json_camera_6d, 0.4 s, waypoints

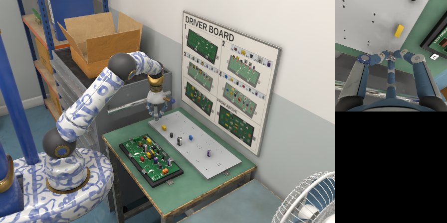R -52 23 1481, 0 83 55, -90 25 -37, 14, tips 0 -14 146, 14 8 146, -13 7 146. Base. Camera 879, -1 -84 -55
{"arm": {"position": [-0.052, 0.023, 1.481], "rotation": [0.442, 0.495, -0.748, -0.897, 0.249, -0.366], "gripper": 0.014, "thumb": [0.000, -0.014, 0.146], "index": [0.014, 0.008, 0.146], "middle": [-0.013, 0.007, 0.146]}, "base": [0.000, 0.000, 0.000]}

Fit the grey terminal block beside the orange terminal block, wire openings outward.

{"arm": {"position": [-0.050, 0.046, 1.398], "rotation": [-0.192, 0.545, -0.816, -0.981, -0.106, 0.160], "gripper": 0.001, "thumb": [0.000, -0.012, 0.145], "index": [0.010, 0.006, 0.144], "middle": [-0.009, 0.006, 0.144]}, "base": [0.000, 0.000, 0.000]}
